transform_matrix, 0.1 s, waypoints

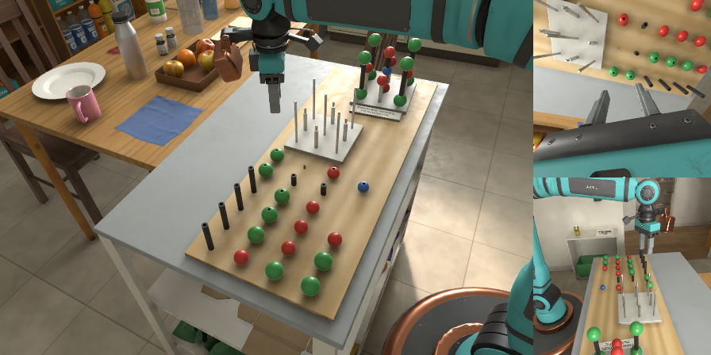R 650 -136 209, 0 0 -100, -43 90 0, 46. Camera 288 502 689, 39 -61 -69, -88 -47 -7
matrix: -0.901 -0.433 -0.004 0.650 -0.433 0.901 0.000 -0.136 0.004 0.002 -1.000 0.209; gripper: 0.046

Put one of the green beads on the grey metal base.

matrix: -0.867 -0.498 0.003 0.660 -0.498 0.867 -0.001 -0.145 -0.002 -0.002 -1.000 0.170
